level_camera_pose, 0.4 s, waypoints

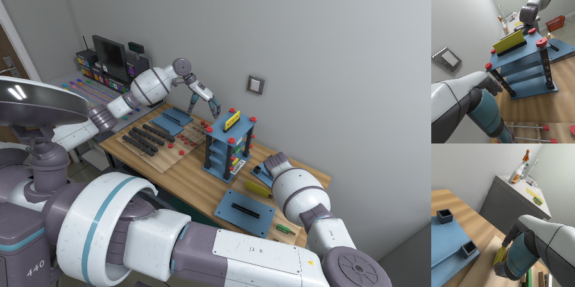R 373 838 537, 0 100 0, 90 0 -44, 25, tips 21 26 153, 22 88 155, 9 54 86. L -31 688 992, -1 100 0, -97 -1 23, 119, tips 21 14 152, 30 -130 154, 6 -130 154. Base. Camera 890, 3 67 74, 100 -5 0
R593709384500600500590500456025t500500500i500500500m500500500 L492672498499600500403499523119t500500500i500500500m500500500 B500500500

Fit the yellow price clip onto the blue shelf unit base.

R593702384500600500590500456010t501516497i502485497m500500494
